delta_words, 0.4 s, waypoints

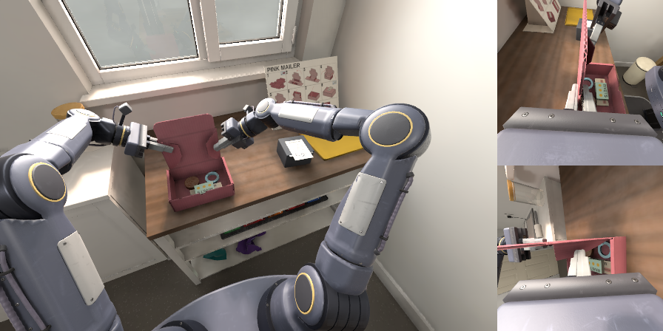R -109 445 504, -78 63 4, 62 75 23, 0. L -268 424 477, 78 58 26, 32 0 -95, 7. Base. Head -18 47. Camera 1357, 0 73 68, 100 0 0

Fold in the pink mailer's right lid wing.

R left 16 away 7 tipaway 1 cw 2 tipleft 2 open 1 L right 2 away 1 tipaway 1 ccw 1 close 7 B500500500 E501500
